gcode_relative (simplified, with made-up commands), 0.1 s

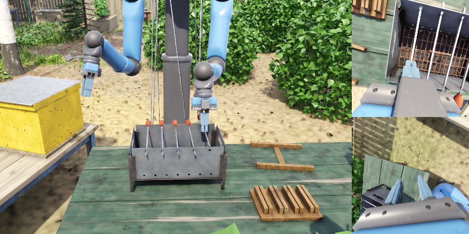R 449 -387 278, 35 -16 -92, -86 -45 -25, 40. L 580 94 178, 35 2 -94, 4 -100 -1, 3. Base. Camera 1644 -37 687, -92 2 -40, 2 100 1

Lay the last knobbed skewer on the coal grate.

T2 G91 G1 X3.1 Y-0.2 Z-2.4 A0.0 B0.0 C0.0 S0.0
